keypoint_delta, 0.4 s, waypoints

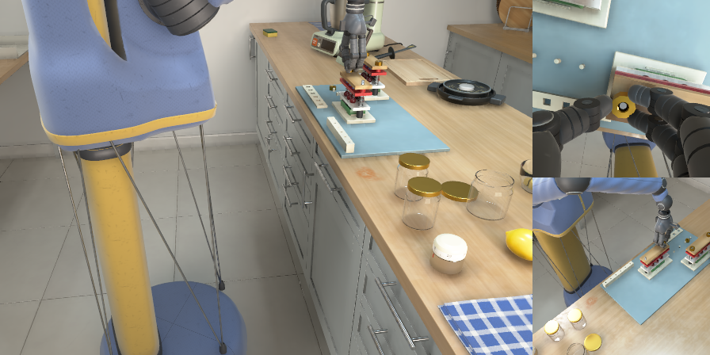R 296 431 1594, 0 100 0, 30 0 -95, 15, tips 0 -21 176, 15 16 177, -15 18 178. Base. Camera 1518, 0 48 87, 100 0 0

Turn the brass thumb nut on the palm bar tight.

R501500499520500484480501516t500512495i500491496m500489496 B500500500
